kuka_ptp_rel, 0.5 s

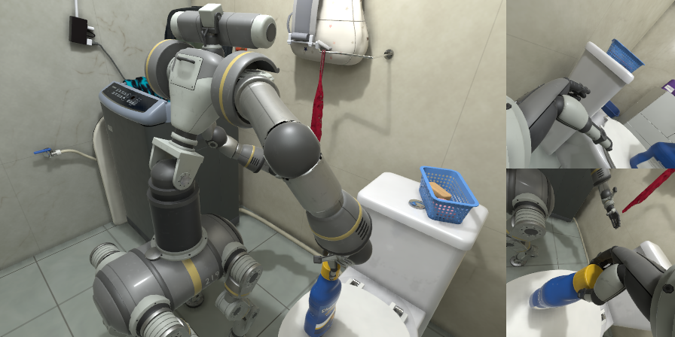R joints 115 126 -144 100 -35 37 58, 212 -485 251, 1 0 -100, 71 70 1, 41, tips 12 16 104, 17 68 105, 2 70 105, -11 64 102, -23 65 92. L joints 55 2 -58 49 129 -43 -33, 540 -188 224, -54 -82 -21, -83 55 1, 81, tips 13 11 103, 18 -89 104, 3 -90 106, -11 -90 103, -23 -88 86. Torso joints 148. Camera -371 -748 898, 63 61 -48, 71 -71 2

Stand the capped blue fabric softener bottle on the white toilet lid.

R: GRIP(44.5)
R: SET_thumb({thumb_x -3.4, thumb_y -38.3, thumb_z 14.9})
R: SET_index({index_x 1.2, index_y 23.1, index_z 4.2})
R: SET_middle({middle_x -1.2, middle_y 13.0, middle_z 2.5})
R: SET_ring({ring_x -0.5, ring_y 8.0, ring_z 0.7})
R: SET_little({little_x -0.1, little_y 2.5, little_z 0.0})
